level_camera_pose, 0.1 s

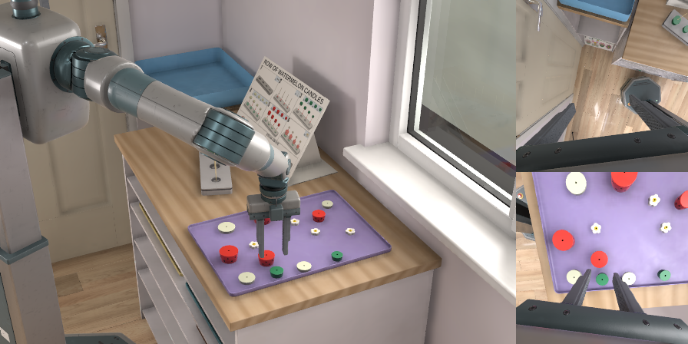R 25 1172 1613, -1 100 1, 98 0 18, 51. L -745 803 2422, 0 100 0, 73 0 -69, 128. Base. Camera 1238, -1 50 86, 100 1 0
R506793653499600501598500518051 L314701856500600500573500431128 B500500500

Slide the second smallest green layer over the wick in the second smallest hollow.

R508796647500600501598500518051
